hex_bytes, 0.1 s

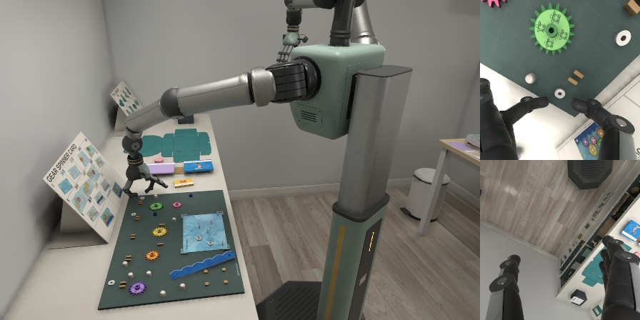R 264 256 1741, 0 100 0, -72 0 -69, 126, tips 0 -75 145, 23 74 147, 0 74 147, -23 74 147. L -402 715 1175, 3 100 3, -78 4 -63, 30, tips 0 25 129, 23 -102 129, 0 -23 131, -23 -103 129. Base. Camera 744, 1 42 91, 100 -1 0

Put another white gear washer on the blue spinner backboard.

8008008008008008000008008008008008008008008008008008008007FE801840800800800D988007F380080080080080080D800800800800800800800
